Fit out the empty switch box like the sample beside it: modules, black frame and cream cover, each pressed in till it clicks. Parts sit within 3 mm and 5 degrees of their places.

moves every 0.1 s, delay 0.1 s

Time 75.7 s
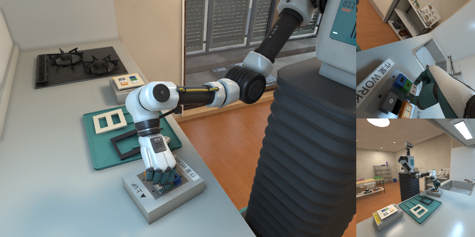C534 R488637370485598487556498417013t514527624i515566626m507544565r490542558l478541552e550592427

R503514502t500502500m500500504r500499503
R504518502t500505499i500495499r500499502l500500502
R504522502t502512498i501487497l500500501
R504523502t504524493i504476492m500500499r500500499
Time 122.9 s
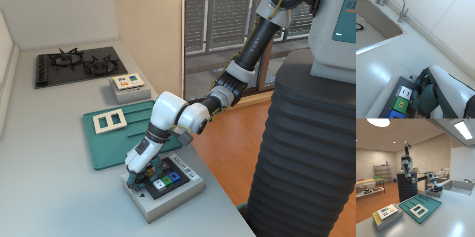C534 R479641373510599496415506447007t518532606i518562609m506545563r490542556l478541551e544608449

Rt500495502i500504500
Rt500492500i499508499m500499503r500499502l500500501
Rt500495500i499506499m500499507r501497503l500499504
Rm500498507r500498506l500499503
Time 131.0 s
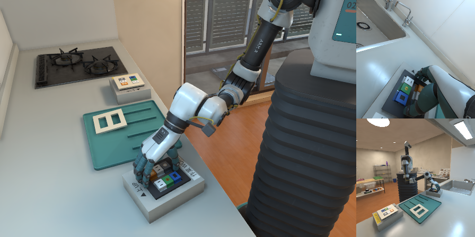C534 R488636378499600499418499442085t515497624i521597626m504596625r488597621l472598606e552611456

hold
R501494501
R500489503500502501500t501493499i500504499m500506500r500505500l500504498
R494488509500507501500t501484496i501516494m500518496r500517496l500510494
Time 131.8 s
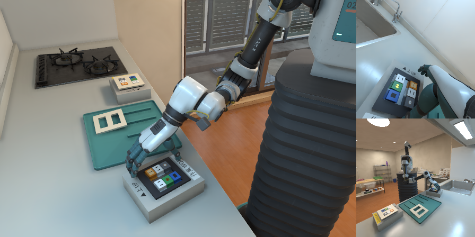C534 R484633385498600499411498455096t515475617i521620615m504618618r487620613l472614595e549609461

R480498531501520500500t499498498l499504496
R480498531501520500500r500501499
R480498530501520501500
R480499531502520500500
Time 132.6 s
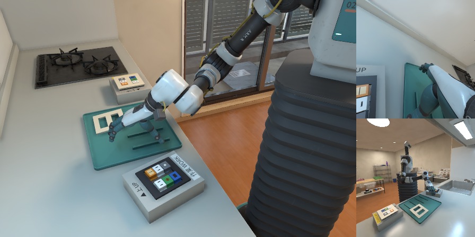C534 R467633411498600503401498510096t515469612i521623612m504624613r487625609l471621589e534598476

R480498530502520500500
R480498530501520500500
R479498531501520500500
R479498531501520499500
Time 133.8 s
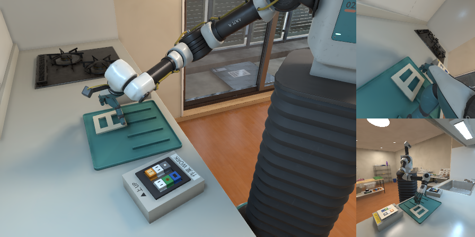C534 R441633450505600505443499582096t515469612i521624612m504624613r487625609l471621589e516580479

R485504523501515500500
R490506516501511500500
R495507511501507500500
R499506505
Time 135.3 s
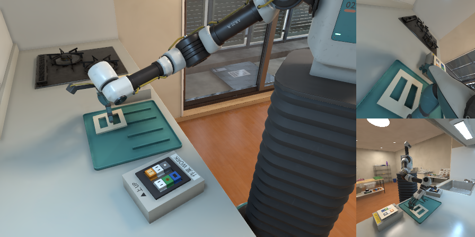C534 R434638461508600504465499594096t515469612i521624612m504624613r487625609l471621589e514582470

hold
R499505499
R497512499
R499518498500500499500
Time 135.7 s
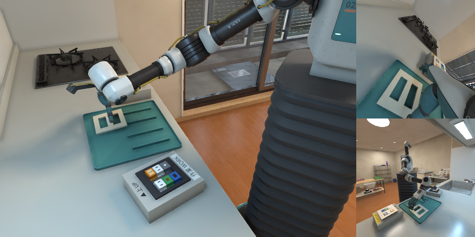C534 R434639462508600504465499594096t515469612i521624612m504624613r487625609l471621589e514582469

R501520499
R503517499
R503512500
R502506500
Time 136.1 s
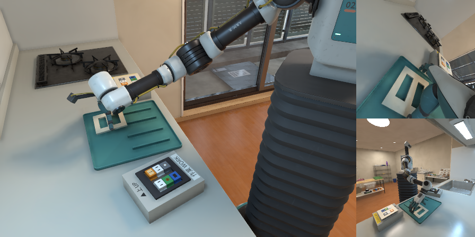C534 R433647461509599504465499594096t515469612i521624612m504624613r487625609l471621589e515585462

R501502501
hold
R502499500
hold
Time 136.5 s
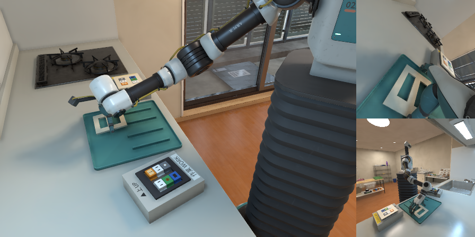C534 R433649461509600504465499594096t515469612i521624612m504624613r487625609l471621589e515586460

Rt500507505i500489508m500488508r500488509l501489510
Rt500512508m500488509
Ri500488508m500488508r500488508l501489509
Rt501507503i500488506m500489505r500488505l501491506
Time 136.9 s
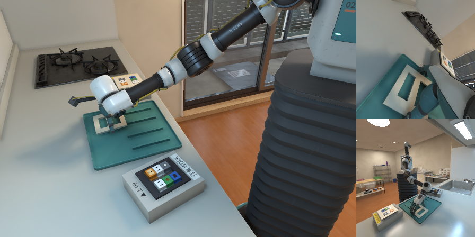C534 R433650461509600504465499594096t515477618i521614619m504614621r487615617l471611598e515586460

Rt501500500i500498501m500499500r500494503l500495503
Rt500499498i500498500m500500499r501500500
Rt499508502i500496500m500500499r500501500
Rt499515505i500493502m500495501r500499500
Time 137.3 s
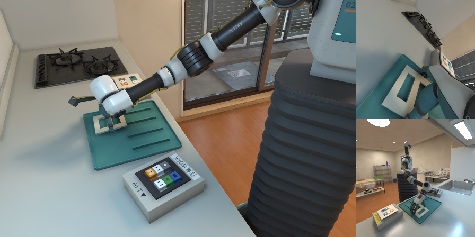C534 R433649461509600505465499594096t516477617i521611621m504611622r488610620l472604602e515586460

Rt499512504r500497501
Rt499513504i500489505m500491503r500495501l500498501
Rt497512503
Ri500487505
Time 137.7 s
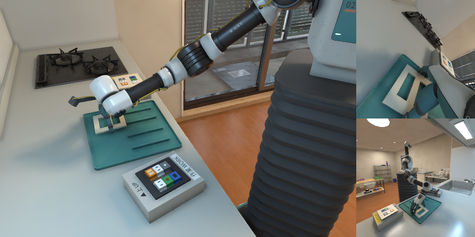C534 R433649461509600505465499594096t517482620i521612621m504611623r487611619l472604602e515586460

Rt496511503r501496501
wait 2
R502491499500499500500
R503484499500497500500
R503475498499493500500t496512502i500489503m501491501
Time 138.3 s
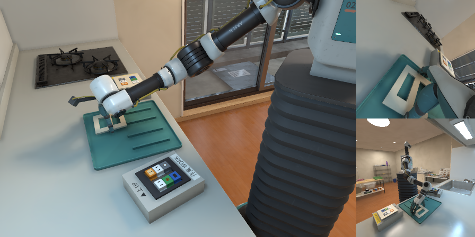C534 R433649461508600505465499593096t516481620i521612621m504611623r488611619l472603603e515586461

R505472495499489501500
R510469489499485501500
R515470482500482501500
R518474476499481501500
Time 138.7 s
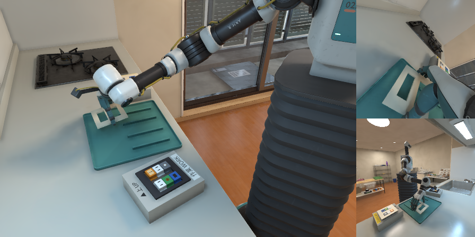C534 R435639459506600505452499587096t515482620i521612621m504612623r488612619l472603603e516581475

R520480473499481501500
R521485471499481501500t496510502i500488504r500494502
R522488469499481501500
R522491469499481501500
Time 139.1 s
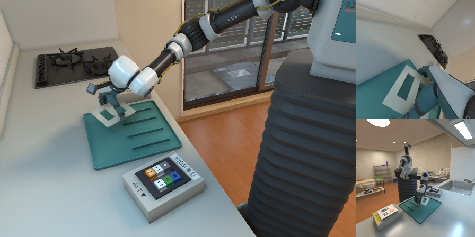C534 R443631449503600506430498571096t515482620i521612621m504612623r488612619l472603603e515573487

R522494469499481500500
R522496469499481500500
R522497468498481501500
R522498468498481501500
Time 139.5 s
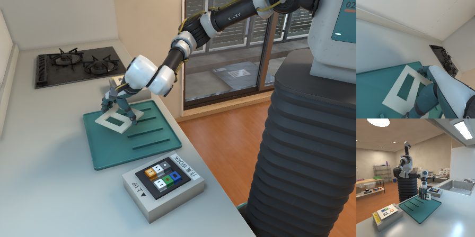C534 R451628436501600505413498550096t515482620i521612621m504612623r488612619l472603603e517573490

R523499468498481500500
R522499468499482500500t496510502i500489504r501493502
R522499468499482501500
R522499468498481501500
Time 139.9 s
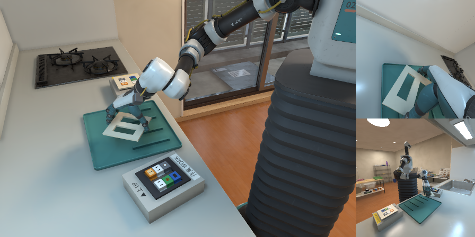C534 R460628423499600503403498525096t515482620i521612621m504612623r488612619l472603603e523581488

R523499469498481500500
R522499469498481500500
R522499468499481500500
R522499468499481500500
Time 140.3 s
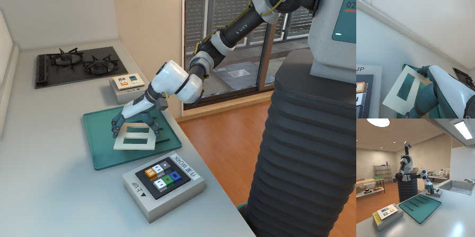C534 R469628411498600500400498498096t515482620i521612621m504612623r488612619l472603603e530591483

R523499468498481500500
R522500469498482500500
R522500468498481499500
R522500468499481499500t497509502r500492503
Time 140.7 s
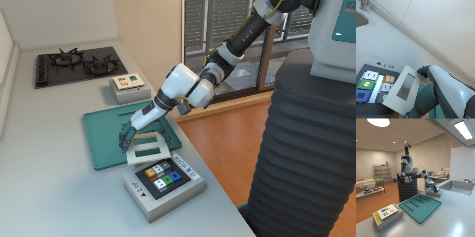C534 R478628398498600498404497472096t515482620i521612621m504612623r488612619l472603603e539601475

R522501469499481499500
R520503473499484500500
R517505477498486500500i499490503r500491503
R512506483499490500500
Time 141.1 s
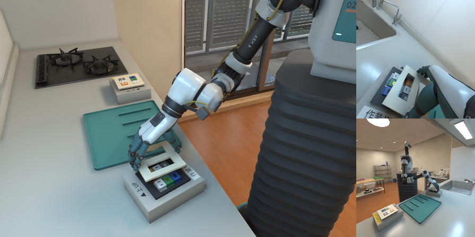C534 R486629385499600496414498448096t515481620i521612621m504611623r488611620l472603603e546607466

R508507489499494499500
R504506495
R502505498
R501502500
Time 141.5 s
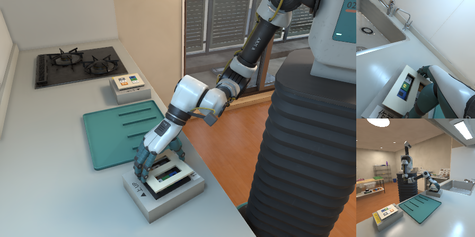C534 R490633380501600495420497440096t515481620i521611621m504611623r488611620l472603603e550609462

hold
Ri500491503r501490503
hold
hold
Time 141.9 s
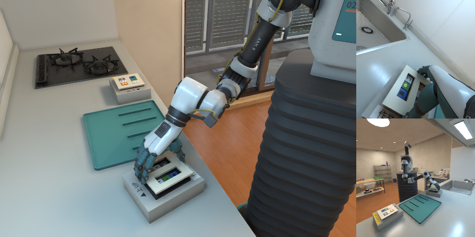C534 R490634380501600494420497440096t515481620i521611621m504611623r488611620l472603603e550609462

hold
hold
R500499499
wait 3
R500500498501501501500
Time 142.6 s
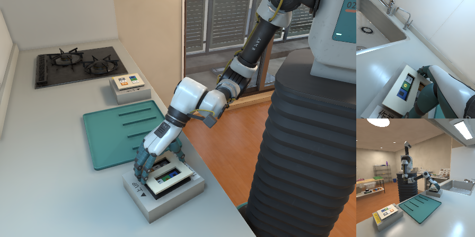C534 R489634380501600494420497440096t515481620i521611621m504611623r488610620l472603603e550609462

R500502497502501502500
R501503497
R501503499
R500505500
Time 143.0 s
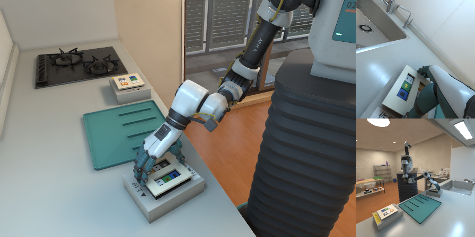C534 R489635380499600496419497441096t515481620i521611621m504611623r488610620l472603603e552610460

R500507500
R501505500
Rt495510502i500492503m500492502
hold
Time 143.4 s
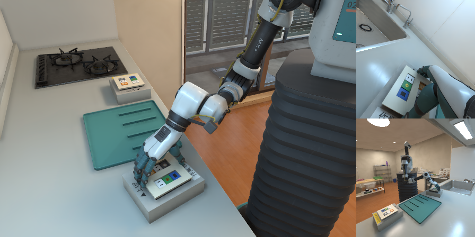C534 R489636380499600496419497441096t515481620i521611621m504611623r488610620l472603603e552610460

hold
hold
Rt499505502i500496502m500496501r500495502
Rt500499500i500500499m500499500r500499500
R501498499t500498499i500502499m500502499r500502499l500502499
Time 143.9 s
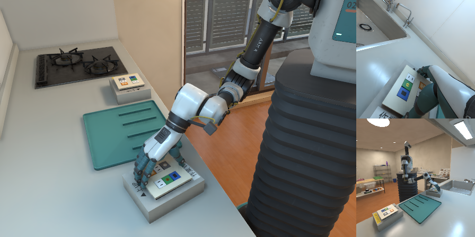C534 R489637380499600496419497441096t515480619i521612621m504611623r488611620l472603603e553610460

Rt499497497i500504497m500504497r500504497l500505497
Rt504494495i500508495m500508494r500506496l500510493
Rt499495496i500505496r500508494l500510493
Rt499499499m500504497r500506496
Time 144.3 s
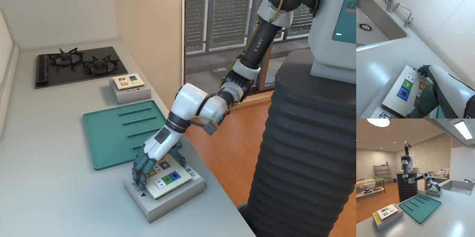C534 R489637380499600496419497441096t517474616i521618617m504617619r488616617l471610598e553610460

Rr500503498l500503497
hold
hold
R501494500r500499500
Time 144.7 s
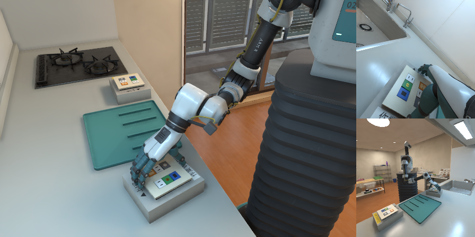C534 R489637380499600496419497441096t515475616i521619616m504619617r488620614l472613596e553610460

R501489500501501500500t500502502i500495504m500494504r500493504l500492506
R501487499502501500500t500512507i500489507m500488507r500488508l500489508
R502489499503501501500i500488507m500488507r500489507
R502493499t500510505i500486506m500488504r500488504
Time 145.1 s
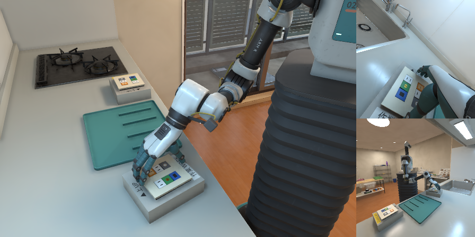C534 R489634380499600498419498442096t515481620i521612621m504611623r488612619l472604602e552610459

R501496499t500508503i500489503m500489502r500493501
Rm500496501r500495500
Rm500496500r500496500l500503498
Rt500505501
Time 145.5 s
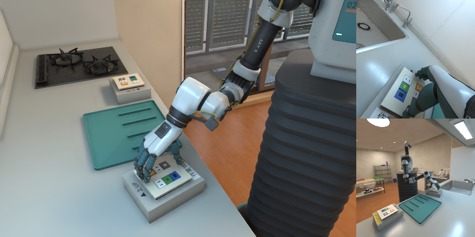C534 R489633380498600499419498442094t515491624i521599625m504601626r488602622l472602604e552610457

Ri500498500m500499500l500503498
R502500500t500511502i500494501m500498500l500503498
Rt500502500i500498500l500495503
R501502499t500499499i500502500m500499500l500496503
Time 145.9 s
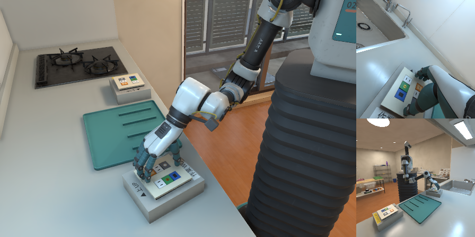C534 R489633380498600499419498442083t515499626i521595626m504598625r488599622l472605601e552610457

R501504499m500501500
R501508500l500497502
R502511501
R503517502
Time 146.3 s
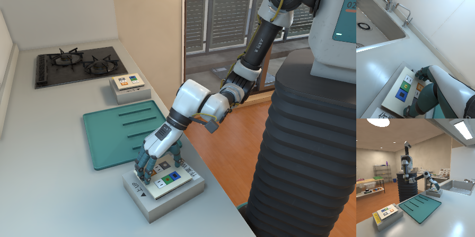C534 R489634379498600499419497442087t514495624i521598625m504597625r488599622l472599605e553611457

R504523503
R504524503t501500501
R503522503t502500501m501502501
R502515503
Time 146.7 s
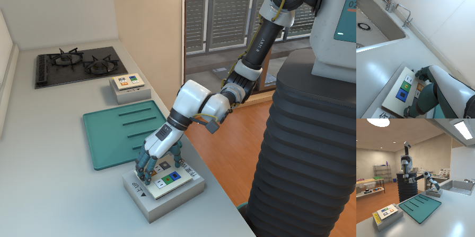C534 R489634379498600498419497442087t513495624i521598625m503598624r488599622l472599605e553610457

R502507502t503499500
R502501501
R501497500
R501497500m500502501
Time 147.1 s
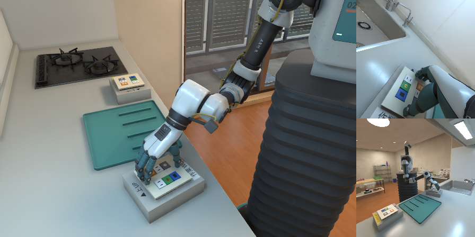C534 R489634380499600499419499442087t515496625i521598625m505598625r488599622l472599605e552610457

hold
Rt499500500m500499500
hold
R501498499
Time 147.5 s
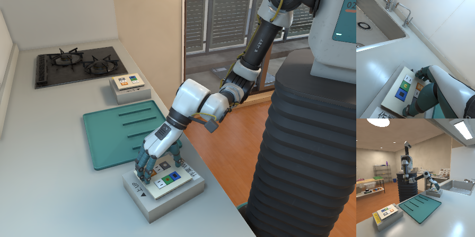C534 R489634380498600499419498442088t516495625i521598625m505599626r488599622l472599605e553610457

hold
R501497499
R501491500
R502482500t500494499i500507499m499507500r500506500l500505497
R503471501t500488496i500513496m499513497r500512497l500510494
R506462501t500489496
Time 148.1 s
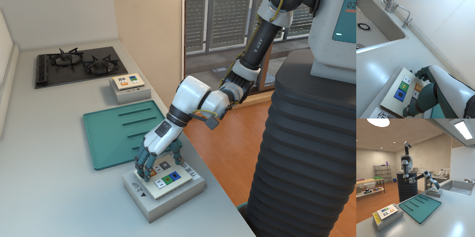C534 R489631380498600499419498442091t515494624i521600625m504600626r488601622l472600605e552610457

R512455504l500506496
R519453507
R526460510r500501500
R530472512
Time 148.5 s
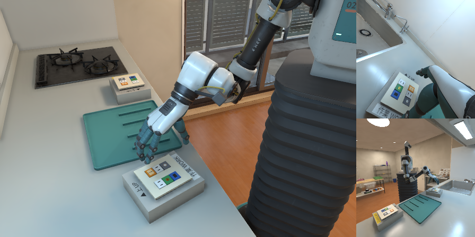C534 R493614382498600499419498442096t515483621i521607624m504612623r488611619l472609599e548609455

R527485511
R521493508
R513498504
R507498501
